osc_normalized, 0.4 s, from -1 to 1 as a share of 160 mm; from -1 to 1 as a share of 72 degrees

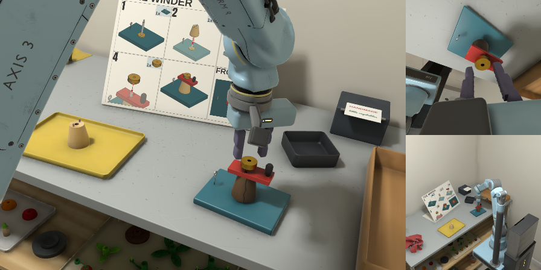R 492 -183 935, 0 1 -100, 63 -78 0, 33. Base. Camera -37 -313 1287, 80 30 -52, 40 -92 7

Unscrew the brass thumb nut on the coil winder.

[0.082, 0.021, 0.000, -0.005, 0.002, -0.657, 0.07, 0.000, 0.000, 0.000]
